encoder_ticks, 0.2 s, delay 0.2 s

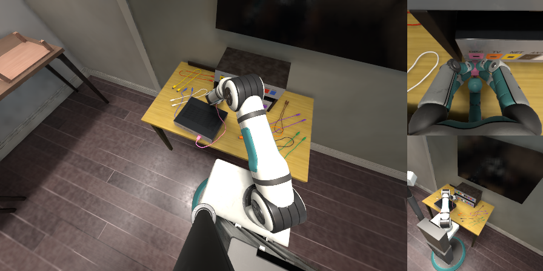R joints -38 63 83 77 -26 96, 706 372 818, 72 2 -69, -55 -59 -59, 19, tips 0 -16 147, 16 -5 146, 11 11 145, 12 -17 93, -14 -7 145. Torso joints 714. Base. Camera -1 213 1637, 39 15 -91, 37 -93 0
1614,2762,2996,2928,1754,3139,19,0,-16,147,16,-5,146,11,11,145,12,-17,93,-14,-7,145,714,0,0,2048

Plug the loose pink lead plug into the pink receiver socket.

1628,2767,2983,2916,1773,3133,4,0,-16,147,15,-5,146,-1,1,136,12,-17,94,-1,1,137,714,0,0,2048
